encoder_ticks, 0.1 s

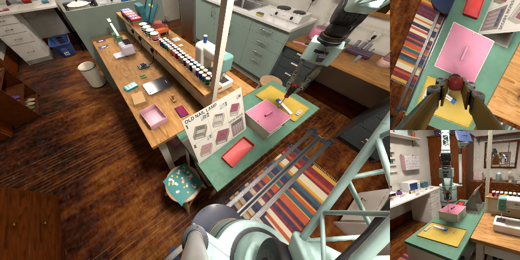R joints -4 38 90 0 53 -167, 861 60 1072, -1 0 -100, 15 99 0, 31. Torso joints 149. Base. Camera 41 245 1565, 48 27 -84, 50 -87 0
2001,2481,3067,2047,2650,144,31,149,0,0,2048

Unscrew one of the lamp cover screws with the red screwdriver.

2002,2477,3071,2050,2644,183,0,149,0,0,2048
